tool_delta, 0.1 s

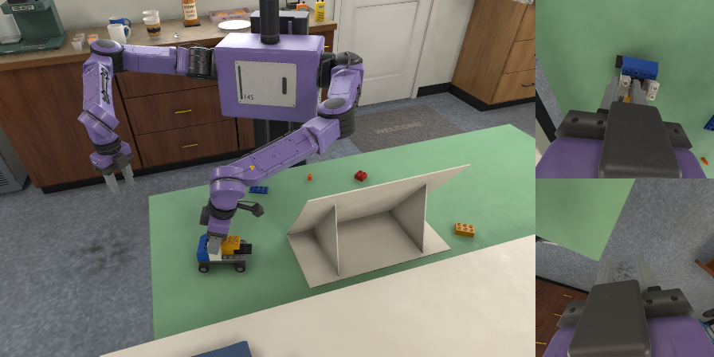R -440 634 800, 0 100 0, -57 0 -82, 41. L -162 699 624, -27 96 0, 2 0 100, 25. Base. Camera 787, -2 62 79, 100 3 0

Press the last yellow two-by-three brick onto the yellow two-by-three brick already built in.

R500500500 L502503473500500500500 B500500500
